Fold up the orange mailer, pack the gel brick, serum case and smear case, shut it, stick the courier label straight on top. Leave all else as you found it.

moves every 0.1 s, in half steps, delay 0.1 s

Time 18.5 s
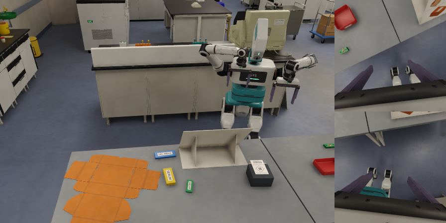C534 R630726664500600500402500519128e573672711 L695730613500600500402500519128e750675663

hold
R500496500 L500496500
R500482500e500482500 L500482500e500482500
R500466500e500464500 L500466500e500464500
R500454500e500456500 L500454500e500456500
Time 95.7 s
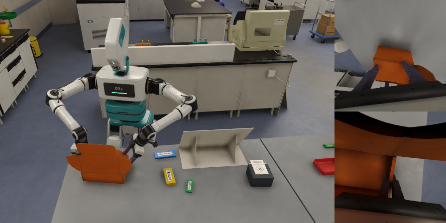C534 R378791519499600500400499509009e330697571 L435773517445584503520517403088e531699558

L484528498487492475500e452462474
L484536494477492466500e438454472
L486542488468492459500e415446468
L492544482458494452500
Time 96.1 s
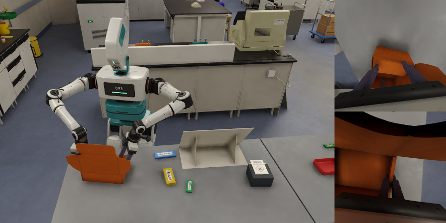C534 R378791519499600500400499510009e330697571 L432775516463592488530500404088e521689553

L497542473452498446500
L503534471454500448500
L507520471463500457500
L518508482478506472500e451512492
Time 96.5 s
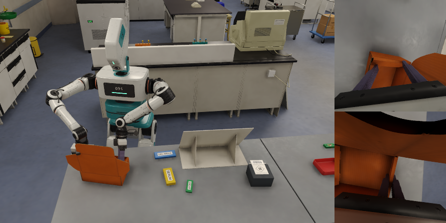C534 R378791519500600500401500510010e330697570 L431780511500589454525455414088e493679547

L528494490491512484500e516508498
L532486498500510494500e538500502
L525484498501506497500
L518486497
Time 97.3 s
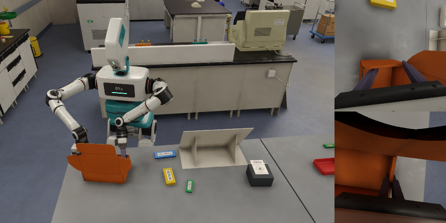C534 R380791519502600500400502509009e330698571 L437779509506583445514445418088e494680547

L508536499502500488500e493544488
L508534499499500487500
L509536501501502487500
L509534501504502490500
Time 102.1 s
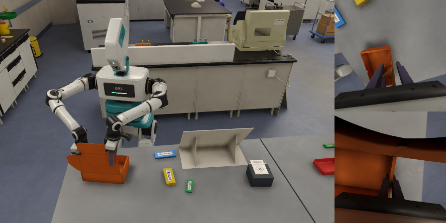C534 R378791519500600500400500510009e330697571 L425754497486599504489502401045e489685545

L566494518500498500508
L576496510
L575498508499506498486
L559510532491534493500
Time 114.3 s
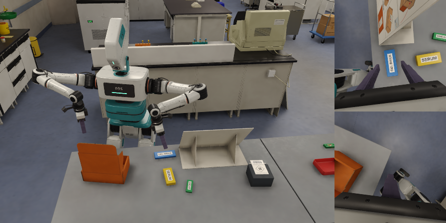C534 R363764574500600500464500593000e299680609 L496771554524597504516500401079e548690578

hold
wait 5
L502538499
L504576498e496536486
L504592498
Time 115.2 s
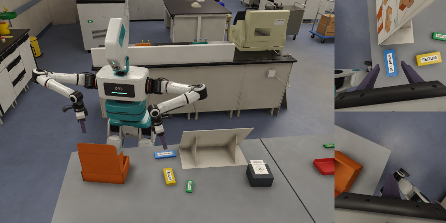C534 R363764574500600500464500593000e299680609 L496774554524597504516500401079e548690577

L502586499
L500566500e495530487
L499542498e500530496
L500520500
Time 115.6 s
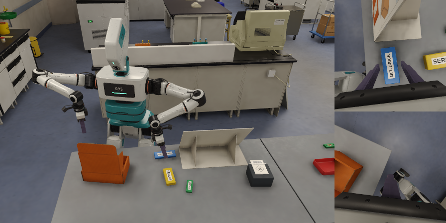C534 R363764574500600500464500593000e299680609 L496792554524597504516500401079e546698573

hold
L500500500
L500500500500500500460
L500500500500500500460
L500500500500500500460
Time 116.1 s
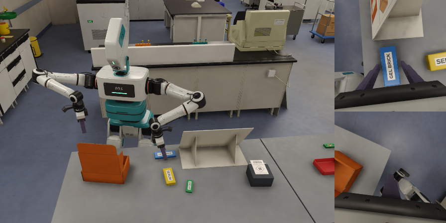C534 R363764574500600500464500593000e299680609 L496795554524597504516500401079e546701572

hold
L500500500500500500460
L500500500500500500490
L500500500500500500490
L500500500500500500490
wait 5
L499450498
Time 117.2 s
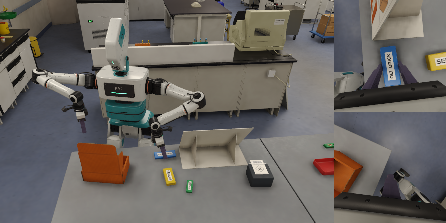C534 R363764574500600500464500593000e299680609 L496795554524597504516500401057e546701572

L497402499
L486386497500504500500
L468398490500506500500
L436432477502510499500e450456447
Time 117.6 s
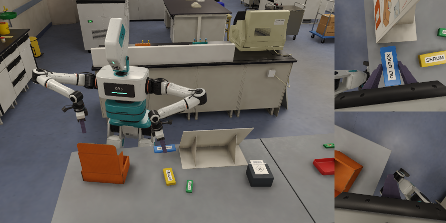C534 R363764574500600500464500593000e299680609 L495779553523597503515499401057e548696576

L406466468502514499500e416458418
L391484463499518498500
L389490462498518501500
L389492462499518503500
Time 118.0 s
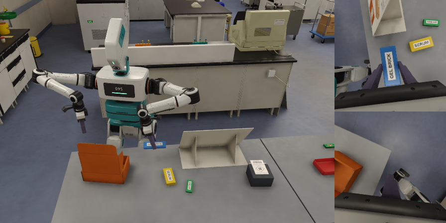C534 R363764574500600500464500593000e299680609 L477769547525597501505500400057e532688561

L390494464501518502500
L388494465501516502500e395492457
L387496469499510503500e393494467
L386500472496506502500
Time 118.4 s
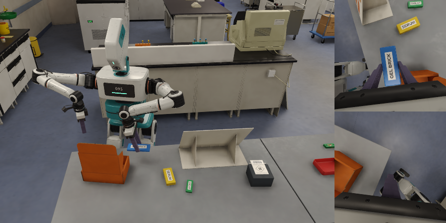C534 R363764574500600500464500593000e299680608 L453767539525597499492501400057e509686549

L387502473
L387502473
L390502476499500503500
L410502481
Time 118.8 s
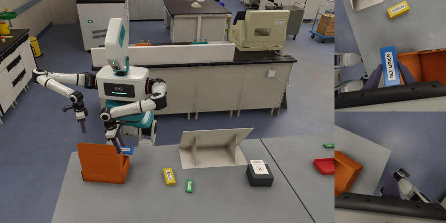C534 R363764574500600500464500593000e299680609 L428768534525597498490500401057e484688544

L436502486
L468500490
L491500495
hold
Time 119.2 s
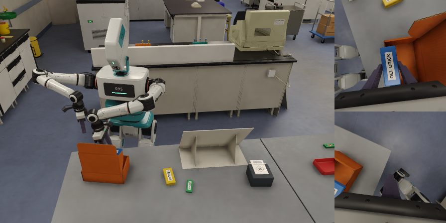C534 R363764574500600500464500593000e299680609 L413768531524597498490500401057e470690546

hold
hold
hold
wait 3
L498506470
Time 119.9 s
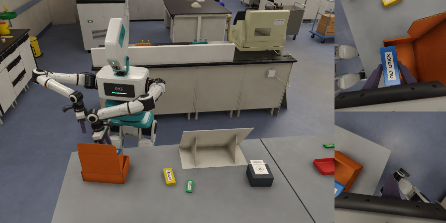C534 R363764574500600500464500593000e299680609 L413768531524597497490500401057e470690545

L495514441
L495532446
L496550465
L499562481
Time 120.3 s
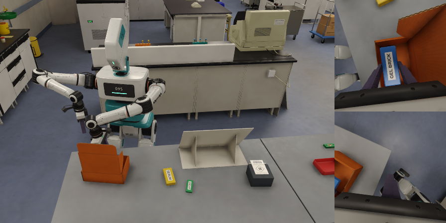C534 R363764574500600500464500593000e299680609 L412773521524597498490501400057e467694546

L500568494
L498572501
L498568501
L500550500
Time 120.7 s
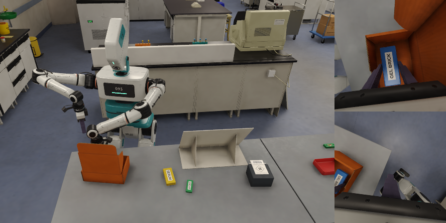C534 R363764574500600500464500593000e299680609 L412788520524597498490500401057e464702546

L500530500500500500514
L500512500
hold
hold
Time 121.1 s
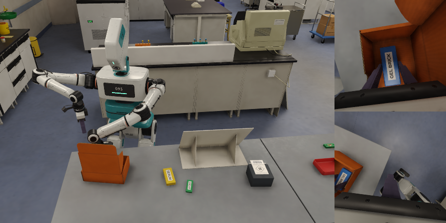C534 R363764574500600500464500593000e299680609 L412794519524597498490500400065e463707546

hold
hold
L487454501
L478406505
L483388516500500504500
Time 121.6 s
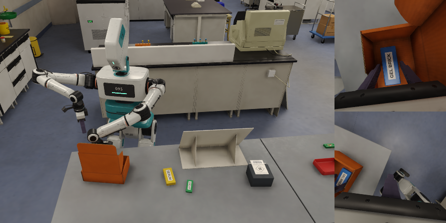C534 R363764574500600500464500593000e299680609 L411791519524597498490500400071e463705546

L496400528502500510500
L522434543503500518500e582448489
L547468561504500524500e618468487
L570486564504500524500e641484495
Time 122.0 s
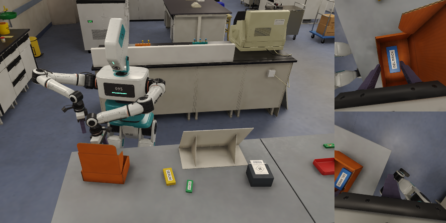C534 R363764574500600500464500593000e299680609 L410770525516599498490499401071e472692545

L588492554505498522500
L602494536504498514500
L613496516502500506500
L616500497503508501500
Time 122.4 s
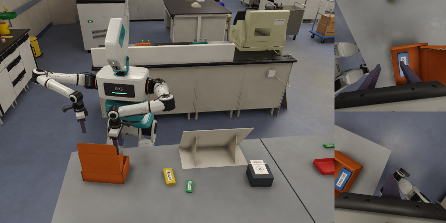C534 R363764574500600500464500593000e298680609 L429767536500600499490499400071e502690546

L617502484504520498500
L612506468503538497500
L607510455501554497503e572510543
L603510446499564498500
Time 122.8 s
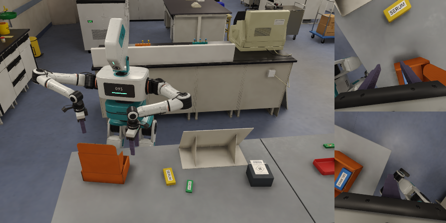C534 R363764574500600500464500593000e298680609 L453767533499600500474500403071e525692555

L602510442500568500500
L602510442501568497500
L602510442499568498500
R500500500 L600510443499570498500
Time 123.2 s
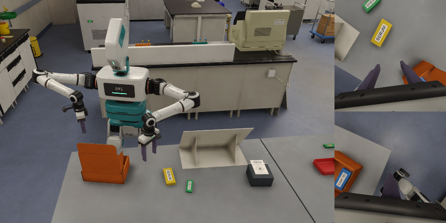C534 R363764574500600500464500593000e298680609 L476770521499600500432500427074e537696564

L601510445499570498503e518504518
L588508450499560498500
L566506461497546499500
L540504477499530498500
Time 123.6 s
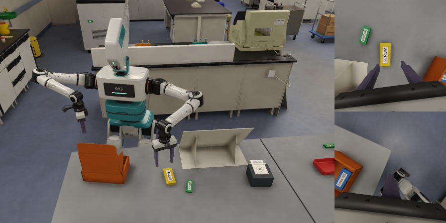C534 R363764574500600500464500593000e299680609 L497772509499600501405500468077e542697568

hold
hold
hold
L500500500
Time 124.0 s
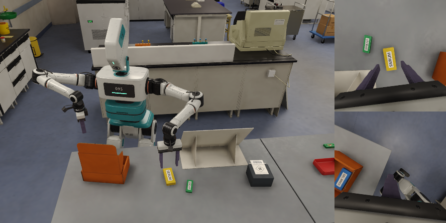C534 R363764574500600500464500593000e299680609 L502772506500600501402500481077e542698569

Le501492502
Le498478501
Le493466499
Le494466500
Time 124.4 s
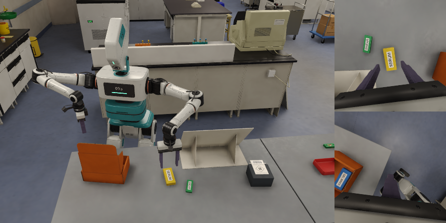C534 R363764574500600500464500593000e299680608 L502772506500600500402500481077e542696569

Le490464498
Le488462496
Le488466498
Le487464499
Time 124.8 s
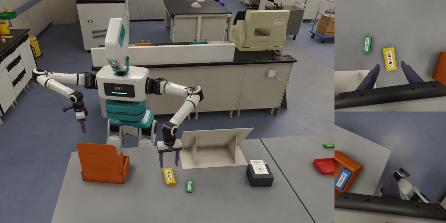C534 R363764574500600500464500593000e299680609 L502772506500600500402500481077e540688568

Le484462498
hold
hold
hold
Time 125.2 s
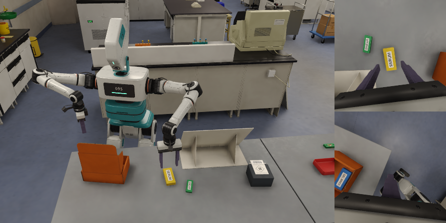C534 R363764574500600500464500593000e299680609 L502772506500600500402500481077e537681568

hold
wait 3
L502536499513502495500e476522469
L503572501526502489500e456556442
L500590500523502493500e467576451
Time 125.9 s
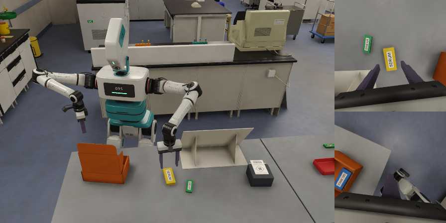C534 R363764574500600500464500593000e299680609 L502775506502600504402502481077e536683565

L500584500512500497500e485574474
L501564502e495552489
L500542500
L501520497
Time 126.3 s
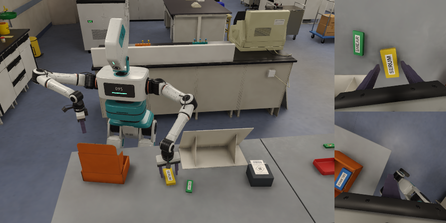C534 R363764574500600500464500593000e299680609 L502792506505599516402508483077e530698558

L500506500
hold
L500498500500500500460
L500500500500500500460
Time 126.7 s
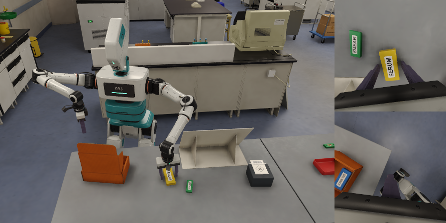C534 R363764574500600500464500593000e299680609 L502795506505599515402508482077e530699558

L500500500500500500460
L500500500
hold
L500500500500500500460
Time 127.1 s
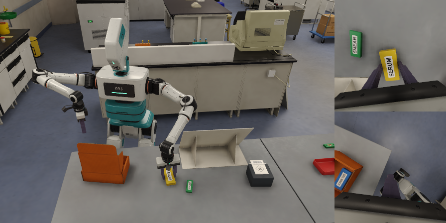C534 R363764574500600500464500593000e299680609 L502795506506599515402508482056e530699558

L500500500500500500490
L500500500500500500490
L500500500500500500490
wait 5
L500452500
L498404501
L488384507498492501500
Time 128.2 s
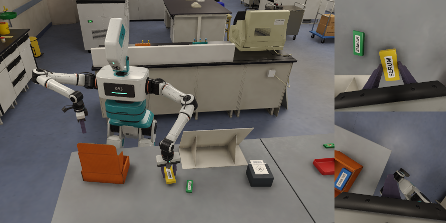C534 R363764574500600500464500593000e299680609 L502788506506599515402508482055e531698558

L473398518500480500500e510454518
L443432535501460502500e505464513
L416468553499442503500e507478512
L404488560497432503500e510484513
